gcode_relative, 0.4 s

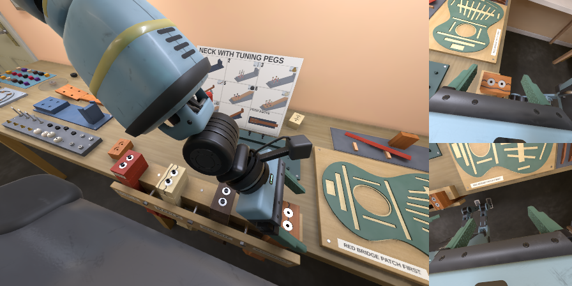R 291 -365 303, 0 0 -100, 0 -100 0, 110. L 328 -82 149, -1 -78 -62, -100 1 0, 93. Base. Head 20 48. Camera 189 27 446, 63 23 -74, 34 -94 0

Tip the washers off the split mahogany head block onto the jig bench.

T2 G91 G1 X0.7 Y1.5 Z-18.2
